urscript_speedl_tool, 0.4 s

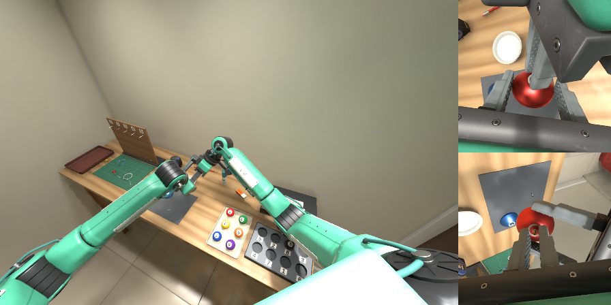R -158 545 476, -64 74 -23, -13 -40 -91, 12. L -174 560 467, 4 85 53, 67 37 -65, 54. Camera 1506, 0 63 77, 100 0 0

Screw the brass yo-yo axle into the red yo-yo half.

speedl(in_tool([0.000, 0.002, 0.001, -0.01, 0.00, -0.78]), a=5) # right
rq_move(227) # right
speedl(in_tool([0.000, 0.000, 0.000, 0.00, 0.00, 0.00]), a=5) # left
rq_move(152) # left
